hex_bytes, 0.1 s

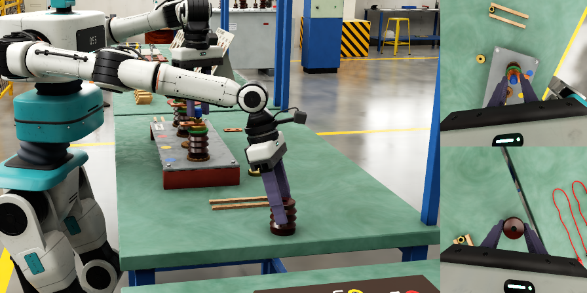R 140 488 1147, 27 96 -10, -33 0 -94, 55. L -57 342 1480, 0 100 0, -81 0 -58, 34. Base. Camera 532, 0 28 96, 100 0 0

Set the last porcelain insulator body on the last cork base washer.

7FE7FC7F9800800800A0E800800800800800800BC2800800800
